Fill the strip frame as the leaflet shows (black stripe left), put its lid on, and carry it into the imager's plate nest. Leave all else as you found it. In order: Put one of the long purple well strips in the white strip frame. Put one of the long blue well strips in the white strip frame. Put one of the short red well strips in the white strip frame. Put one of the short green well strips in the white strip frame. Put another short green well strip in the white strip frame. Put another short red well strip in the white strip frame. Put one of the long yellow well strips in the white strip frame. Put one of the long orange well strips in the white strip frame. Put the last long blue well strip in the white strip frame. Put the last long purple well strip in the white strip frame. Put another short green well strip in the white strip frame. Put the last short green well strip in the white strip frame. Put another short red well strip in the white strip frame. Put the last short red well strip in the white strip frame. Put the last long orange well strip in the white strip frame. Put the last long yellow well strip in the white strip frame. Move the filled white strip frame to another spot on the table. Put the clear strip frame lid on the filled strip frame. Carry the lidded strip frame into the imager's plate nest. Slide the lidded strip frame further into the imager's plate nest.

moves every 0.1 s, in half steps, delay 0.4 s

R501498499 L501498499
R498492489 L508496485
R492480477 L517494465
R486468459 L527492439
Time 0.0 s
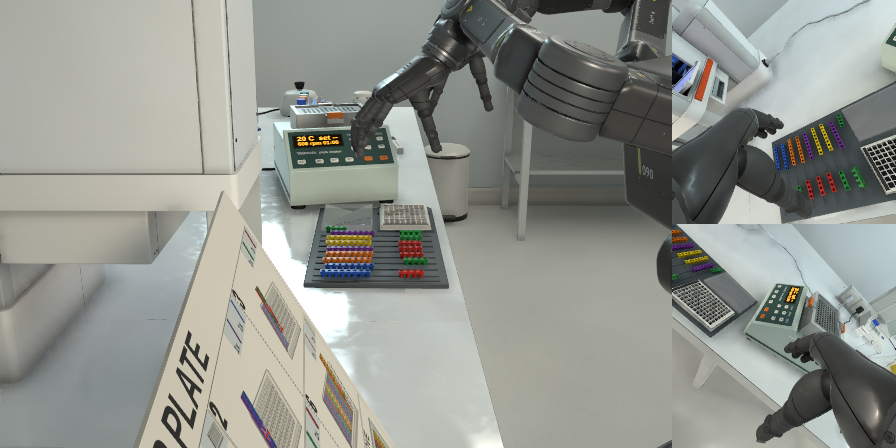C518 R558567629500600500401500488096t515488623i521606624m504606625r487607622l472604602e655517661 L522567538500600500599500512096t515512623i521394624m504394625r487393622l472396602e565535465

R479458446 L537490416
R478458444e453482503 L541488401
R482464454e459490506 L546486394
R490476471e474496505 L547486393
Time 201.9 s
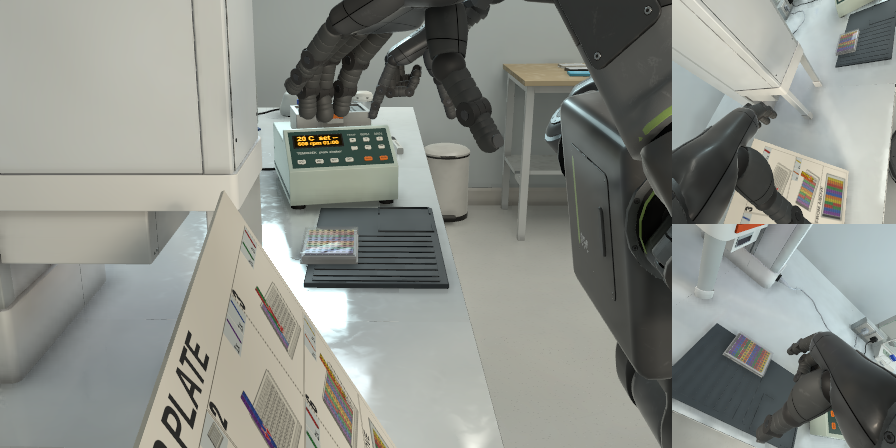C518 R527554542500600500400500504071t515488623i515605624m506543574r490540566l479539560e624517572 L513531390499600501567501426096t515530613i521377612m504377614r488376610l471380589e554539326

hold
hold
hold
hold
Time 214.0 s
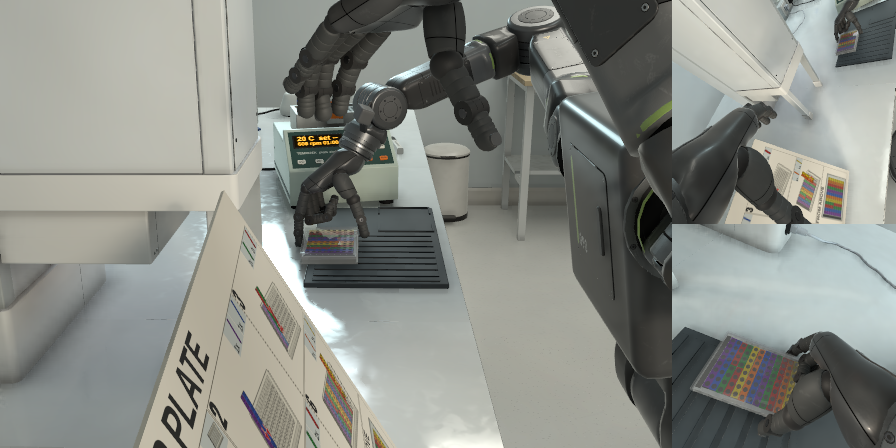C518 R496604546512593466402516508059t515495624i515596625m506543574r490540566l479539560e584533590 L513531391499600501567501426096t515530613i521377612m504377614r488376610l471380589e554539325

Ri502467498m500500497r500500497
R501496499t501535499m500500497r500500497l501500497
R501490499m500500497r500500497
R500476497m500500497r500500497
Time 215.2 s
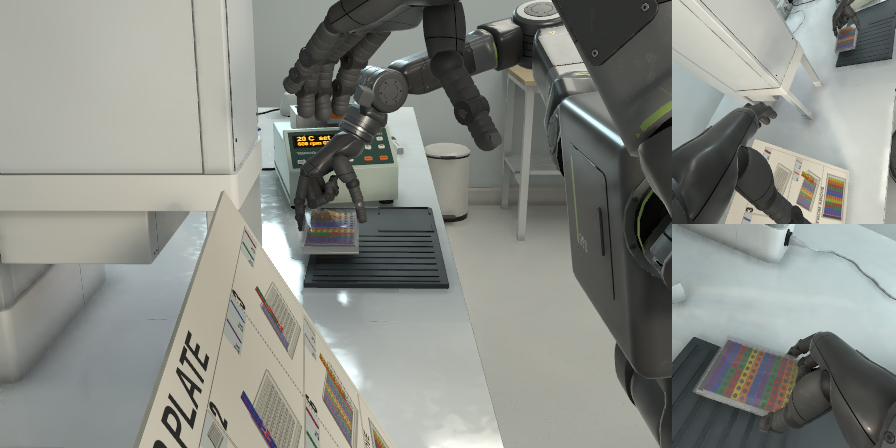C518 R496597545512593467402516508055t515498625i515593626m506543566r491540559l479539553e586530589 L513531391499600501567501426096t515530613i521377612m504377614r488376610l471380589e554539325

R513456499m500501499r500502499l500501499
R521426499
R528406498e540468484
R531390498e544466483
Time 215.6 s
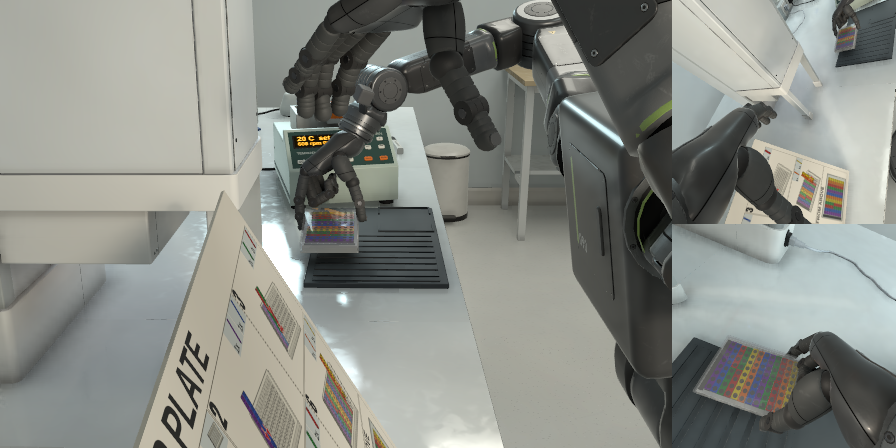C518 R496597545512593466402516508056t515497625i515593626m506544563r490541557l479541551e586530589 L513531391499600501567501426096t515530613i521377612m504377614r488376610l471380589e554539325

R530384500499500499500e539472483
R514380500496500498500e520476486
R496382501493500498500e498472486
R470384503492502500500e475458482
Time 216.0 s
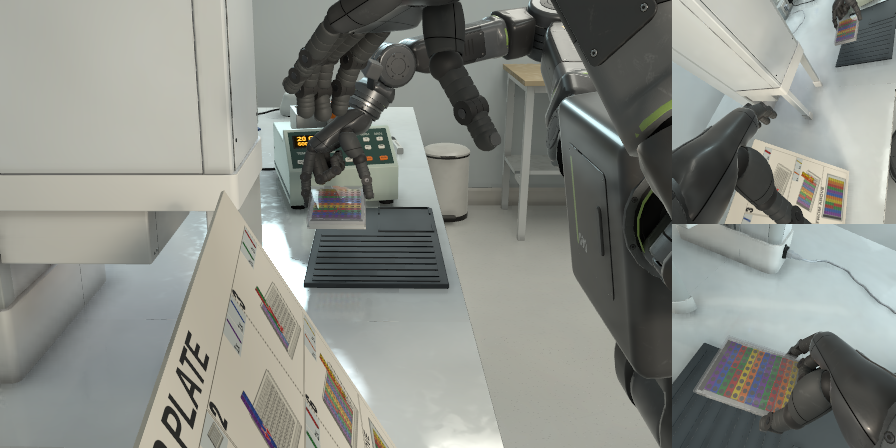C518 R500585545512593466401515508056t515497625i515593626m506545562r490543556l478542551e592527588 L513531391499600501567501426096t515530613i521377612m504377614r488376610l471380589e554539325

R453390506492502500500e458448476
R439394505492502500500
R433400505492502500500
R432404504493502501500
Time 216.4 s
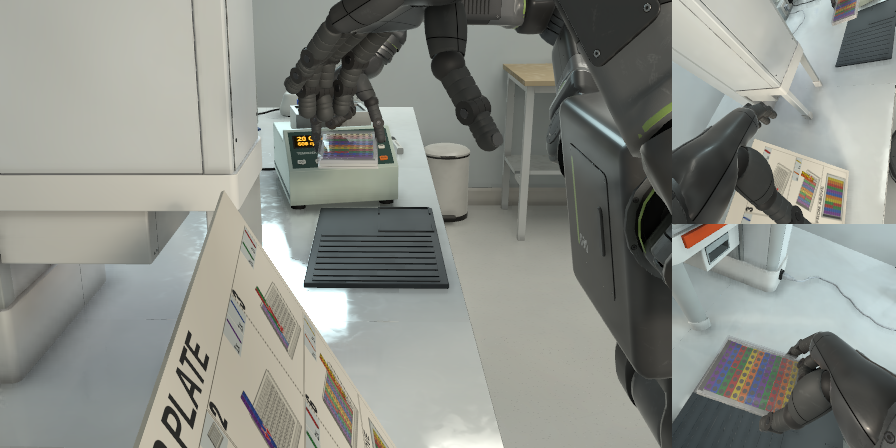C518 R503562545512593464402515508056t515497625i515593626m506545562r490543556l478542551e596521584 L513531391499600501567501426096t515530613i521377612m504377614r488376610l471380589e554539325

R438412504493502501500
R449426504e440478477
R462446503496502501500e451496489
R479468504e469504496
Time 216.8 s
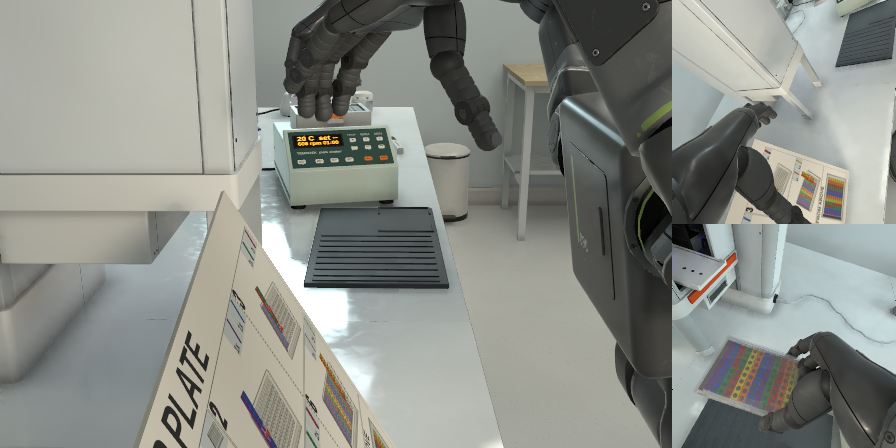C518 R493541546512591459402516509056t515497625i515593626m506545562r490543556l478542551e586510579 L513531391499600501567501426096t515530613i521377612m504377614r488376610l471380589e554539325

Re487502498
hold
hold
hold
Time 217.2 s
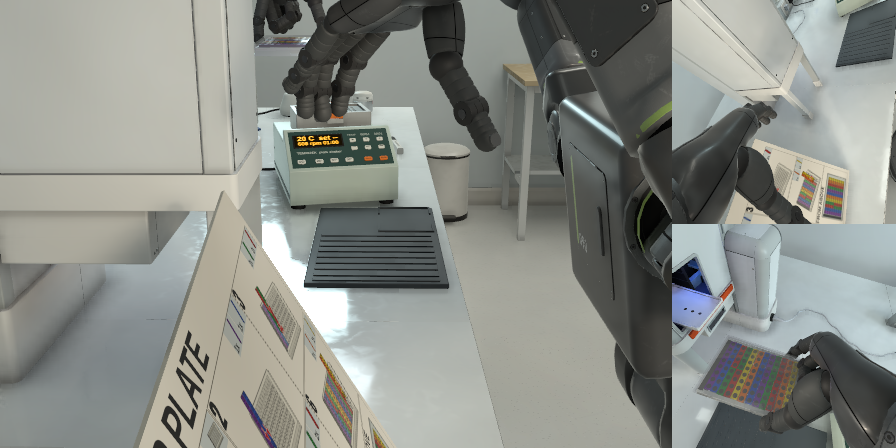C518 R482527546511589456402516509056t515497625i515593626m506545562r490543556l478542551e575505574 L513531391499600501567501426096t515530613i521377612m504377614r488376610l471380589e554539325

hold
hold
R503498500
hold
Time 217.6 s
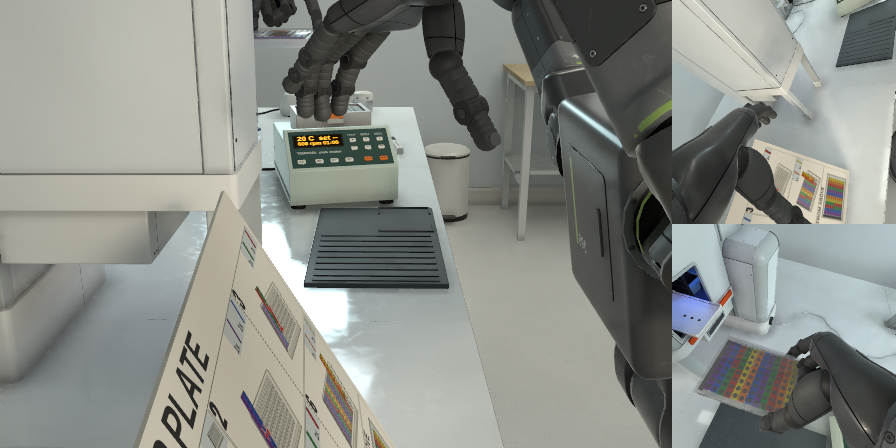C518 R481525547511589456402516509056t515497625i515593626m506545562r490543556l478542551e573505574 L513531391499600501567501426096t515530613i521377612m504377614r488376610l471380589e554539326

hold
hold
R486500491
R468502481e468498492
R446504469e445502488
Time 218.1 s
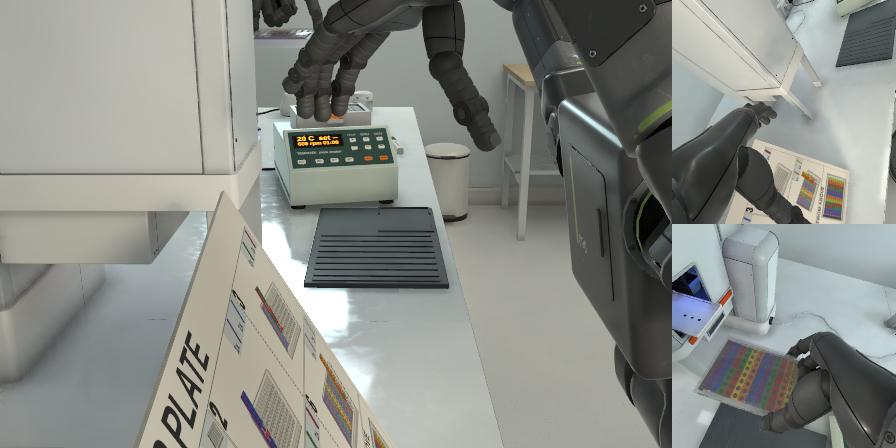C518 R481525547510589456402516509056t515497625i515593626m506545562r490543556l478542551e573506574 L513531391499600501567501426096t515530613i521377612m504377614r488376610l471380589e554540326

R432508460e430508486
R421514456e419512480
R418520454e417516476
R428530458499498501500e427522481
R442540464
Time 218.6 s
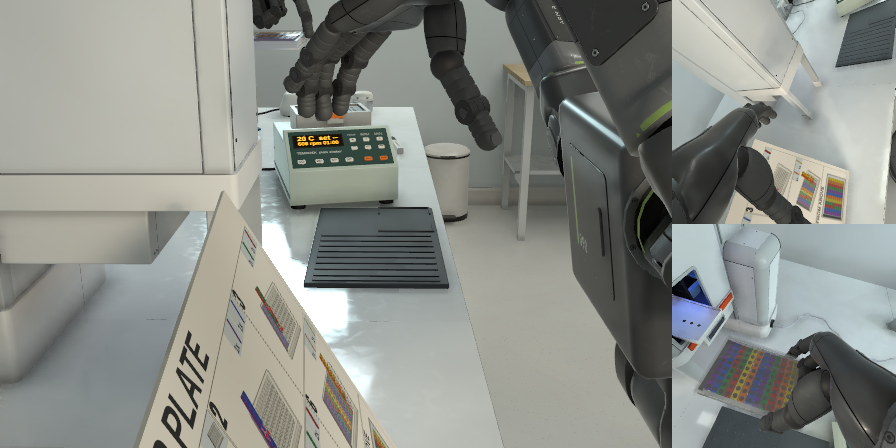C518 R476526544511589456402516509056t515497625i515593626m506545562r490543556l478542551e568505572 L513531391499600501567501426096t515530613i521377612m504377614r488376610l471380589e554539325

R458538476
R472528482
R486514491
hold
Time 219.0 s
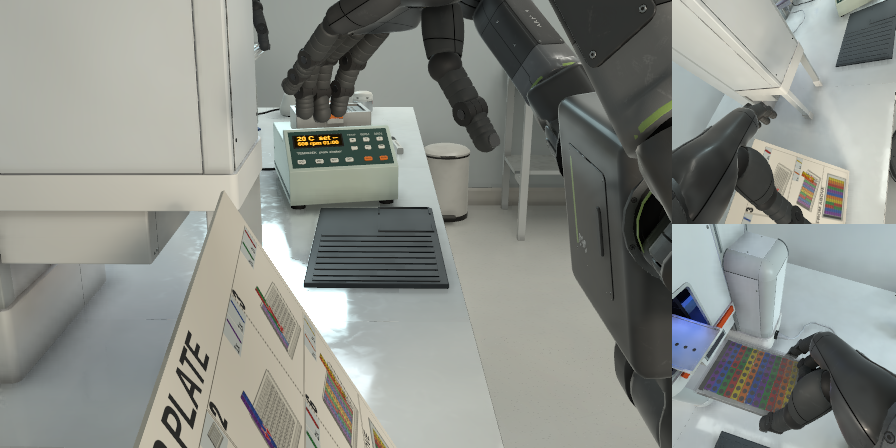C518 R460530535511589456402517508056t515497625i515593626m506545562r490543556l478542551e552508568 L513531391500600501567501426096t515530613i521377612m504377614r488376610l471380589e554539325

hold
hold
R502500484e496504501
R501502466e492506500
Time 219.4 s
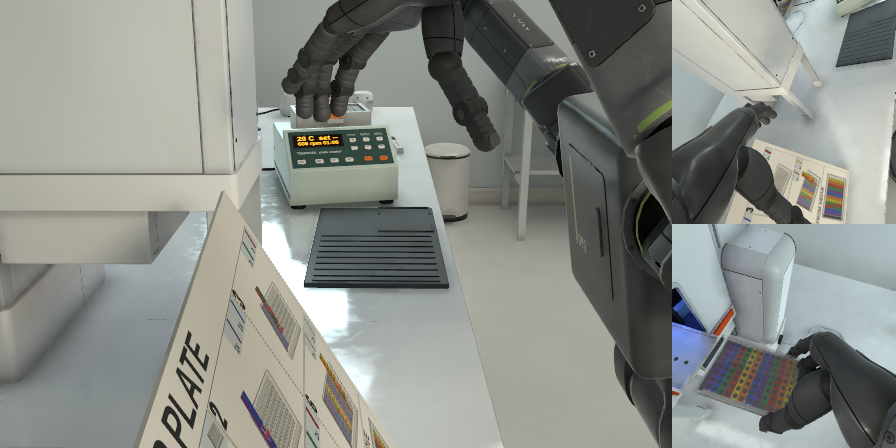C518 R453537531511589456402516508056t515497625i515593626m506545562r490543556l478542551e547510566 L513531391499600501567501426096t515530613i521377612m504377614r488376610l471380589e554539325

R502502446503500500500e489500491
R501502436e488488481
R501500428506500500500e487484474
R501498425e480490475
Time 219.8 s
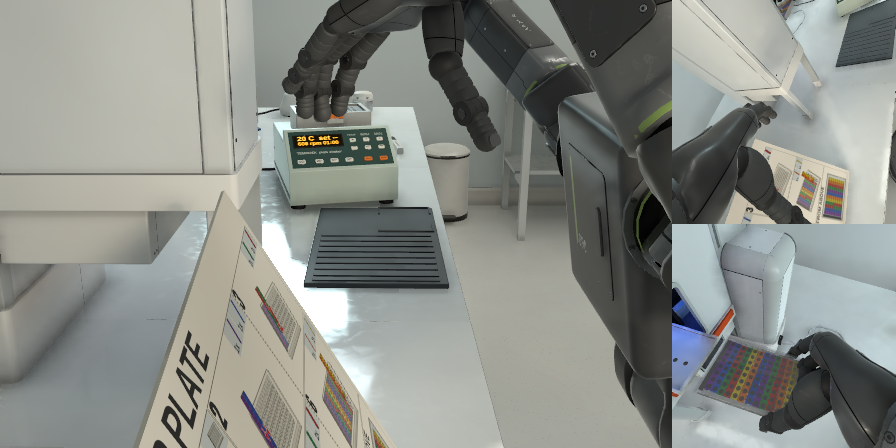C518 R453537530511589456402516508056t515497625i515593626m506545562r490543556l478542551e547510566 L513531391499600501567501426096t515530613i521377612m504377614r488376610l471380589e554539325

R501498428503500500500e478492474
R499500438503500500500e479498478
R500504453e481502485
R501508469e486508494
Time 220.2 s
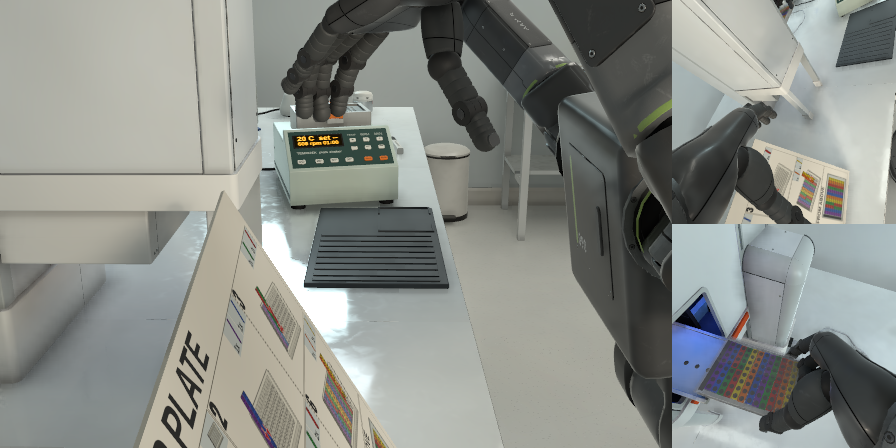C518 R453538519511590457402516509056t515497625i515593626m506545562r490543556l478542551e544509563 L513531391500600501567501426096t515530613i521377612m504377614r488376610l471380589e554539325

R502510484
R503510494
hold
hold
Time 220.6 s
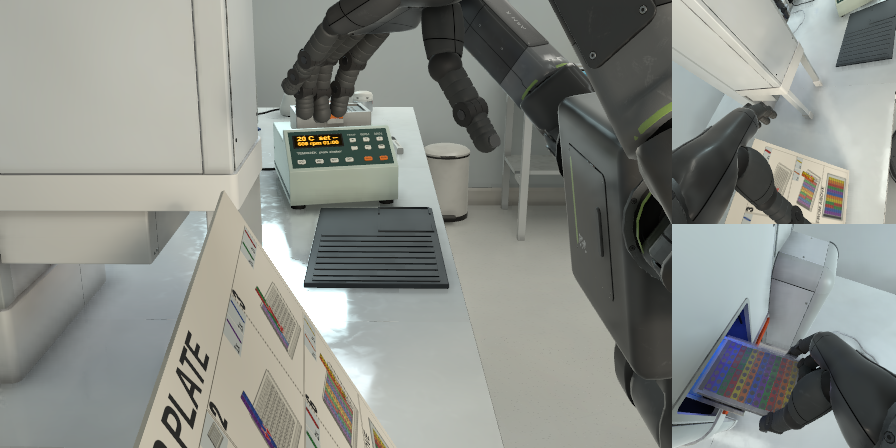C518 R452539506511591460402516509056t515497625i515593626m506545562r490543556l478542551e540508559 L513531390500600501567501426096t515530613i521377612m504377614r488376610l471380589e554539325

hold
hold
hold
hold
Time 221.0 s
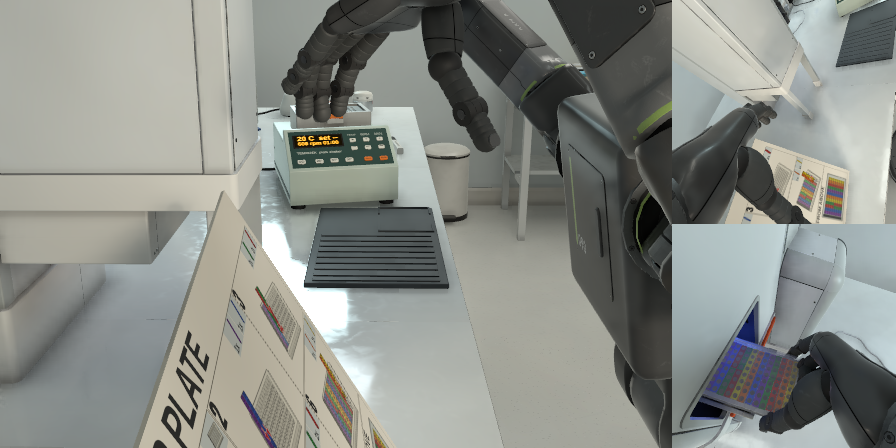C518 R452541504511591460402516509056t515497625i515593626m506545562r490543556l478542551e540509559 L513531390499600501567501426096t515530613i521377612m504377614r488376610l471380589e554539325

Rt501526501i501476500
Rt500509501i500492501
Rt500499500i500501500
Rt500499500i500501500
Rt500498500i500501500
Rt500499500i500501500
Rt500496500i500505500m500499502r500499501l500499501
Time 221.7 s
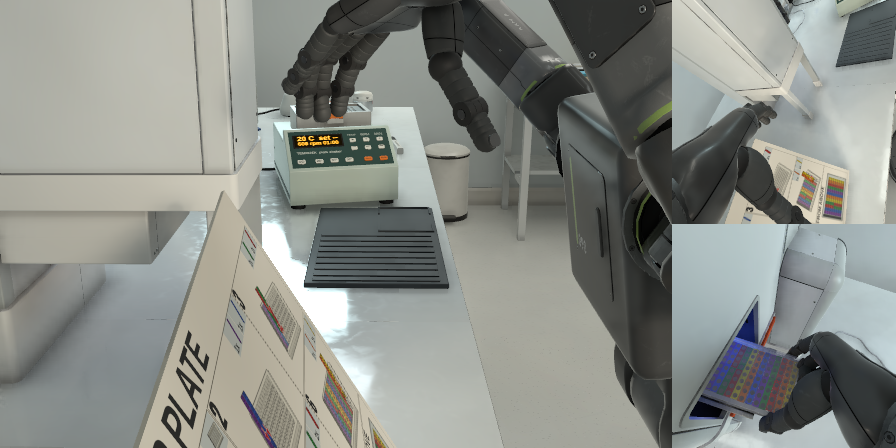C518 R452541504511591460402516509058t515497625i515594626m506545562r490543556l478542551e540509559 L513531390500600501567501426096t515530613i521377612m504377614r488376610l471380589e554539325

Rt500496499i501507499m500499506r500497503
Rr500498506l500499504
Rt500499500m500500506l500499504
Ri500502499m500500506r500500503l501499506
Rr500500502
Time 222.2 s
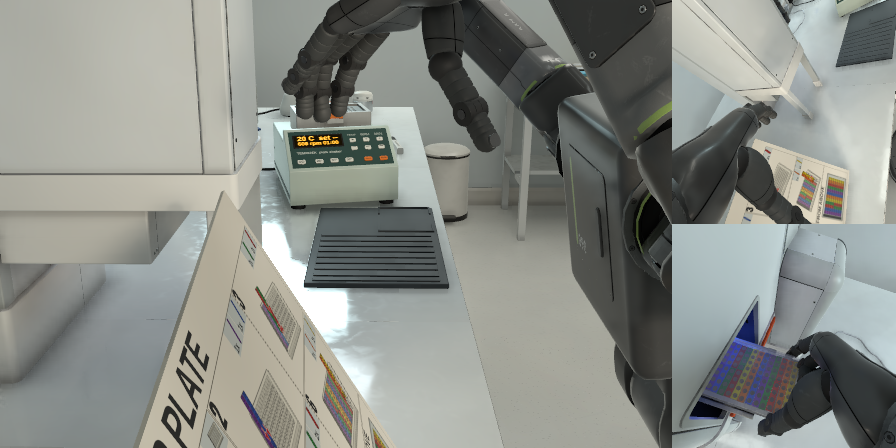C518 R452541504511591460402516509064t515493624i515600625m506545563r490542557l478541551e540509559 L513531390500600501567501426096t515530613i521377612m504377614r488376610l471380589e554539325

R503498503499500501500m500499504r500500502l501499504
R505496511487498509500r500500502l500500502
R506492521477496519500i499505499m500500501r500500502
R508490529470494523500i499506498r500500502l500500501
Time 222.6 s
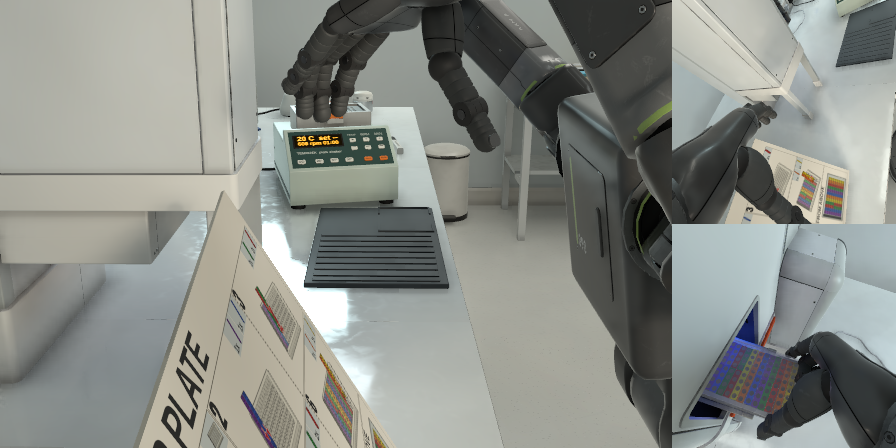C518 R452541504511591460402516509066t515490624i516600626m506544572r490540562l478540556e540509559 L513531390500600501567501426096t515530613i521377612m504377614r488376610l471380589e554539325

R509490527470494523500i500504499
R505494517480496516500
Ri500499501
R501496499497500503500
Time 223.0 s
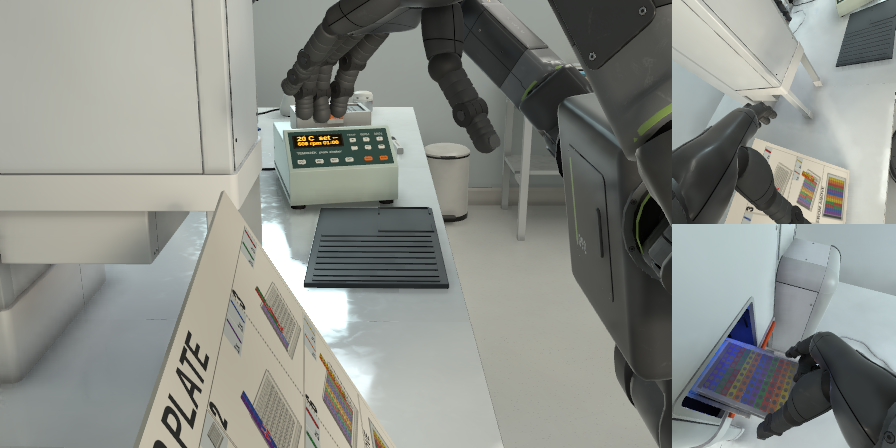C518 R453540506505587451401509506067t515491624i515601625m506543574r490540565l478539559e542512564 L513531390500600501567501426096t515530613i521377612m504377614r488376610l471380589e554540325

hold
hold
R506498500
R508500500
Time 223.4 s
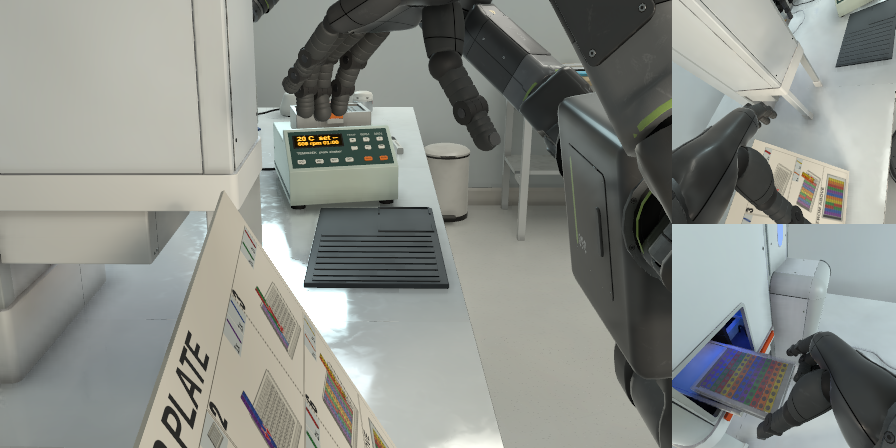C518 R453539508498581441400500503067t515491624i515603625m506544574r490540566l479539560e546518572 L513531391499600501567501426096t515530613i521377612m504377614r488376610l471380589e554540325

hold
hold
hold
Rt500504500i500494501
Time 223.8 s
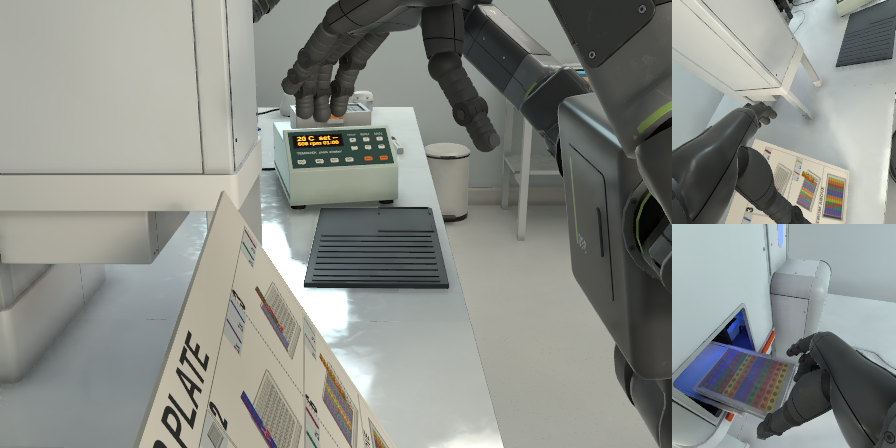C518 R453539508498581441400500503067t515491624i515603624m506544574r490540566l479539560e547518572 L513531391500600501567501426096t515530613i521377612m504377614r488376610l471380589e554539325

Rt500510500i500491501
Rt500512500
Rt500505500i500495500
Rt500503501i500495501
Rt500509502i501486502m500500497r500500498l500500498
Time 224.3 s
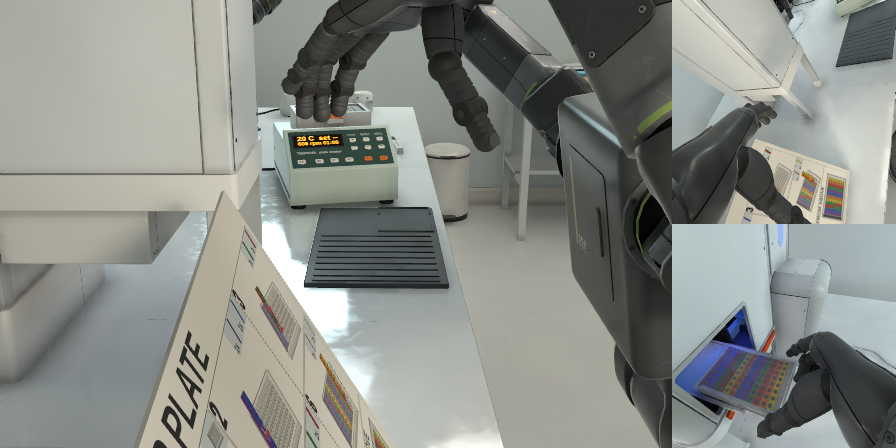C518 R454539508498581441400500503063t515493624i515600625m506544574r490540566l479539560e547518572 L513531391500600501567501426096t515530613i521377612m504377614r488376610l471380589e554539325

Rt500518502i501481502r500500497l501500497
Rt500519501m500500497
R503496497t500520501i500482501m500500497r500500497l501501497
R502498490m500500497r500500497
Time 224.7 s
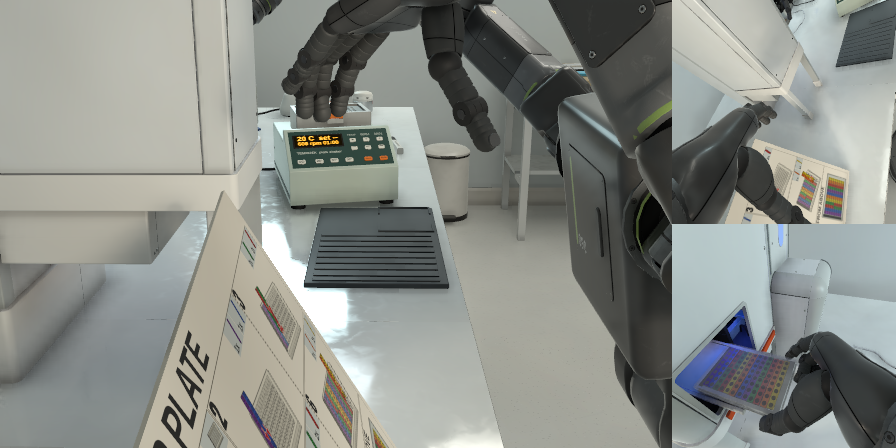C518 R454539508498581441400500503057t515497624i515596625m506544574r490540566l479539560e547518572 L513531391500600501567501426096t515530613i521377612m504377614r488376610l471380589e554539325

R499500479500498500500m500500497l500500498
R497500467500496500500t501518501m500500497r500500497l500500498
R496500457500494500500
R498500458m500500497r500501497l500501498
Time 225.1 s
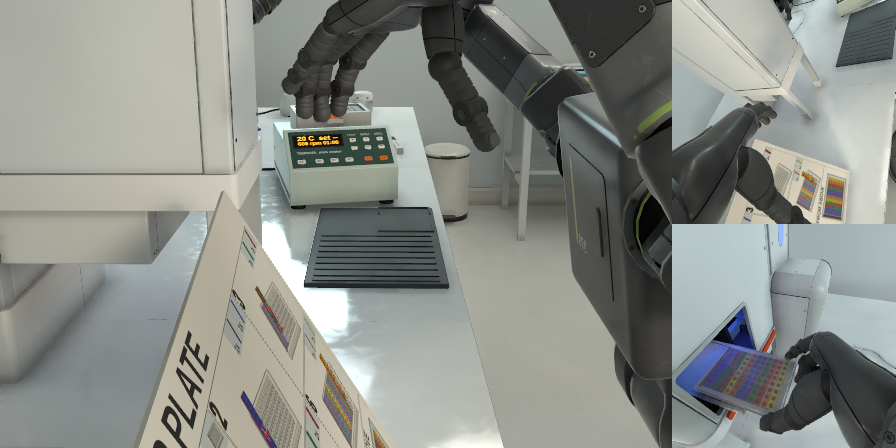C518 R454539508498581441400500503056t515498625i515595626m506544570r490540562l479540556e547518572 L513531391500600501567501426096t515530613i521377612m504377614r488376610l471380589e554539325

R500500465
R502498479m500500497l500501498
hold
Rm500501498r499501499
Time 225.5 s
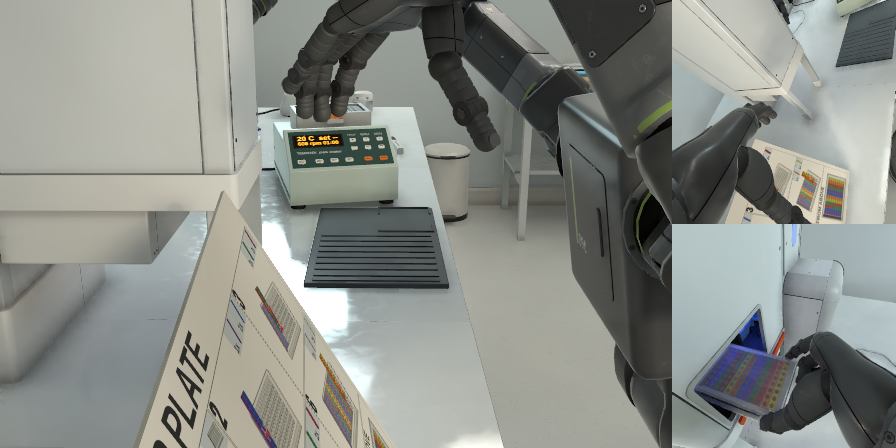C518 R453539501500581441400500501056t515498625i514595626m506544567r490540559l479540554e545517570 L513531391500600501567501426096t515530613i521377612m504377614r488376610l471380589e554539325

hold
hold
Rr500501499l500501499
hold
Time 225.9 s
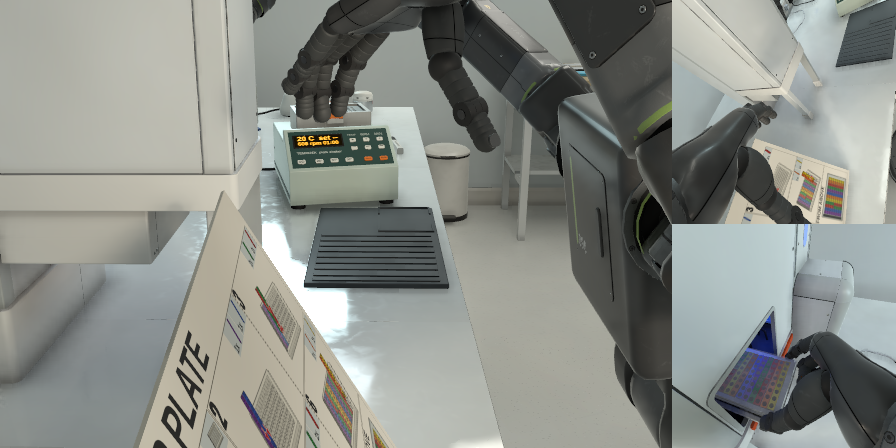C518 R452539497500581441400500500056t515498625i514595626m506544563r490541557l478541552e543515568 L513531390500600501567501426096t515530613i521377612m504377614r488376610l471380589e554539325

hold
R504496502
hold
hold
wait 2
